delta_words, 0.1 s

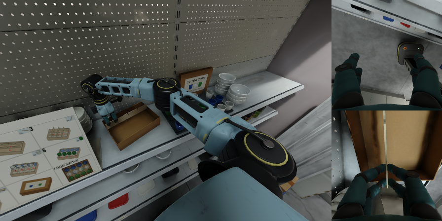R -291 452 391, -1 100 -2, 66 -1 -75, 0, tips 19 -7 131, 19 7 131, -19 8 130, -19 -6 131. L -519 417 -162, 0 100 0, 74 0 67, 112, tips 19 66 131, 19 -66 131, -19 -66 131, -19 66 131. Base. Head -42 43. Camera 541, 0 69 73, 100 0 0

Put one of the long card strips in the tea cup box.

R left 1 down 20 tipaway 1 tipright 1t500510495i500483491m500485493r500515492 L right 0 tipaway 0 B500500500
